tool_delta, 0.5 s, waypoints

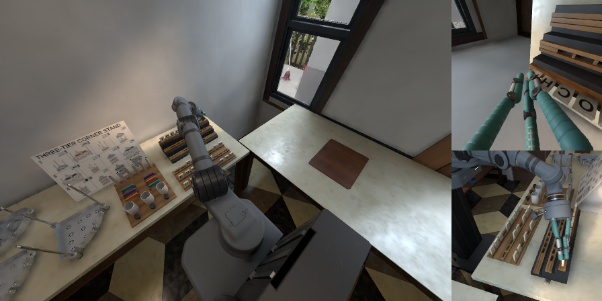R -162 678 914, 30 71 64, 12 63 -77, 13. Base. Camera 825, 0 76 65, 100 0 0

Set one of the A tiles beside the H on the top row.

R495501503503499500495 B500500500
